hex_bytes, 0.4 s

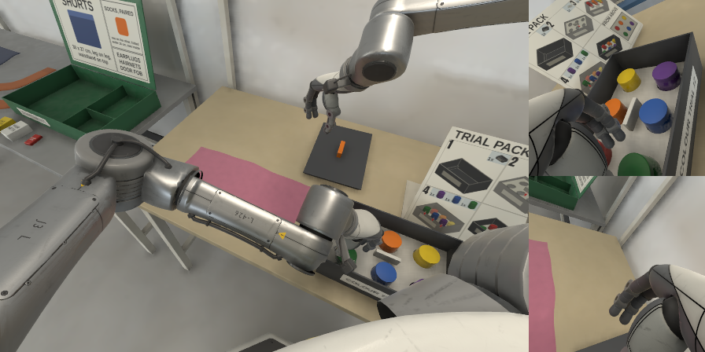R 136 380 494, 1 100 -1, -38 1 93, 50, tips 13 18 133, 25 85 135, 7 84 135, -11 43 71. L 210 557 239, 0 100 0, -94 0 -33, 49, tips 13 -17 134, 26 -82 135, 7 -83 136, -11 -46 62. Base. Head -20 50. Camera 657, 0 77 64, 100 0 0

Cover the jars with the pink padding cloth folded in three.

A78A75AE68057F96CA8668028118087F97EC7F980080080080F8007FD5D9A1C68A8088014F18438047EF80080080080080081580080181884E800800800800800
